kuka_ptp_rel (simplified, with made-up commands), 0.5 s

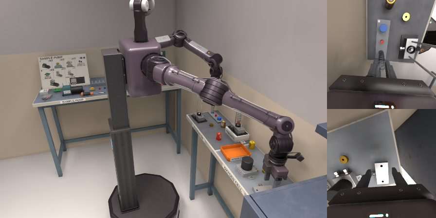R joints 84 64 -120 42 -62 24 -91, 438 -653 51, 0 0 -100, -25 -97 0, 60. L joints 99 10 -121 73 -64 17 61, 553 64 112, -1 0 -100, -100 4 1, 21. Torso joints 791. Base. Camera -212 -1219 805, 27 85 -46, 95 -31 -2

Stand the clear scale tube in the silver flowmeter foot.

R: PTP_REL {A1 0.05, A2 -0.03, A3 -0.03, A4 -0.06, A5 -0.06, A6 0.04, A7 -0.05}
L: PTP_REL {A1 6.06, A2 6.29, A3 5.89, A4 20.45, A5 -4.45, A6 -3.52, A7 14.40}
L: GRIP(17.5)
